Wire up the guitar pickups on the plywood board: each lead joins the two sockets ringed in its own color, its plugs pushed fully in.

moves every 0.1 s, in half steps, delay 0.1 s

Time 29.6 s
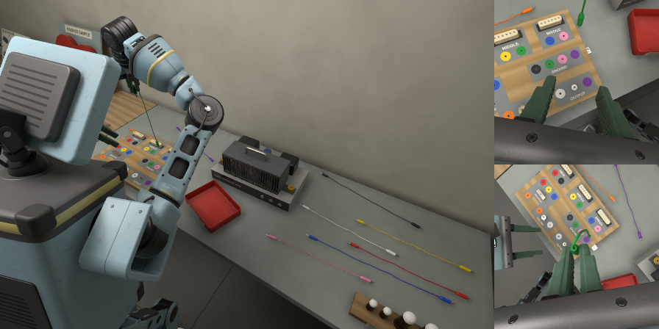C544 R401611449478592534584500554009e468603396 L372659439553582522539500408050e268602412

L589550546500500500490
L583548543e592510546
L575542540
L561532533
L547526527
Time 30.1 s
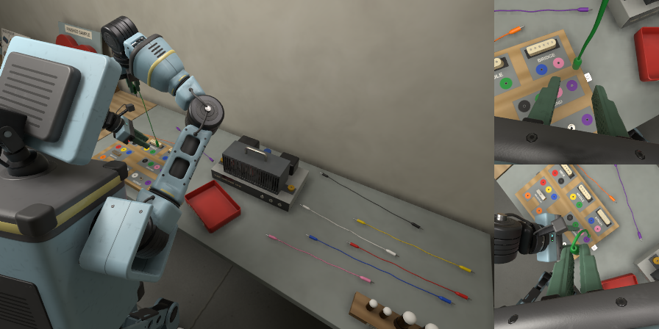C544 R402611449478591534584500554009e468603396 L397673451552582522539500408040e292605426

L535520520
L525514515
L512506508
hold
L500500500
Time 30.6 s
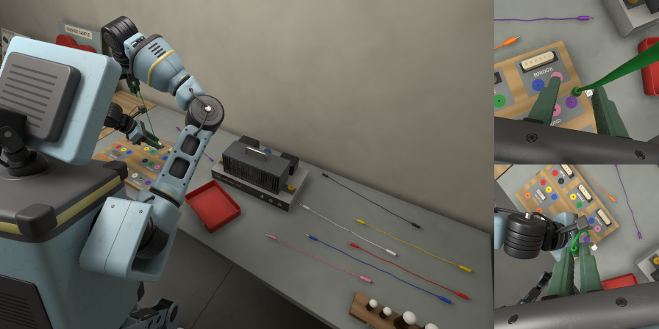C544 R401611449478591534584500554009e468603396 L404677455553582522539500408040e302609429

hold
hold
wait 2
L501500499
hold
hold
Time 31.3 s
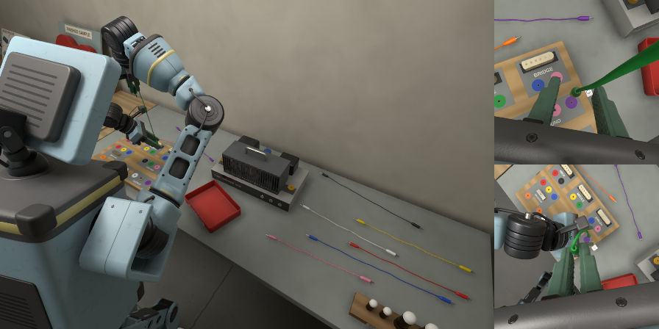C544 R401611449478591534584500554009e468603396 L404677455553582522539500408040e302609429

hold
L500500500500500500460
hold
hold
hold
hold
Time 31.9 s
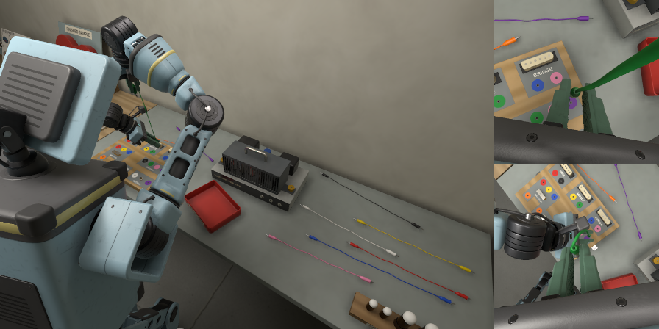C544 R401611449478591534584500554009e468603396 L404677455553582522539500408011e302609429

hold
R496516504500506500500 L491504511500506500500
R487546509501518499500 L476510527500512500500
R475578517503530497500 L460518551499520501500
R468602524506540497500 L445526570500528503500e460574507
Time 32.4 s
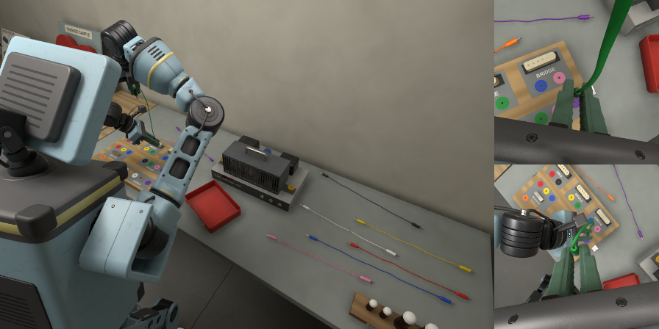C544 R400615450480591536587500549009e468604397 L402678458554582520535500406009e300611430

R465616527508544500500 L436532578501532501500
R465622527510546502500 L435536580500534500500
R464622526511546500500 L442538573501532499500
R465620524513546502500e460546521 L450548563501530499500
R468616521514540503500e460546518 L463556548503522500500
